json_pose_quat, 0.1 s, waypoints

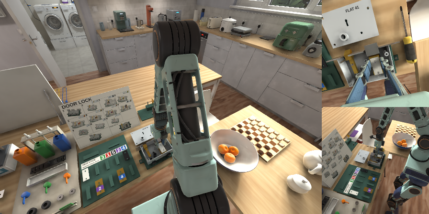R 386 -50 60, 1 0 -100, 12 -99 0, 34. Base. Camera -4 104 771, 67 -27 -69, -37 -93 0
{"arm": {"position": [0.386, -0.050, 0.060], "rotation": [0.001, -0.998, -0.058, -0.006], "gripper": 0.034}, "base": [0.000, 0.000, 0.000]}

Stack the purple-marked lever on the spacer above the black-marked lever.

{"arm": {"position": [0.386, -0.050, 0.072]}}
